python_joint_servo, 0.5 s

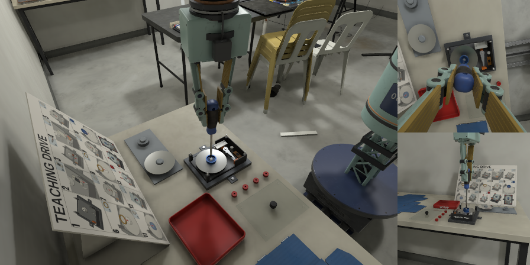R joints 12 45 83 0 52 -83, 905 -181 989, 1 0 -100, -95 31 -1, 30. Torso joints 130. Base. Camera 1180 197 1360, -39 -62 -68, -84 55 -3
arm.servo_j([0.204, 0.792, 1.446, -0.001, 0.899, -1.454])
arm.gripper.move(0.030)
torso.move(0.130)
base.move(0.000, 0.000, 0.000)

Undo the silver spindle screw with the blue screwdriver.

arm.servo_j([0.203, 0.794, 1.440, -0.001, 0.911, -0.638])
arm.gripper.move(0.021)
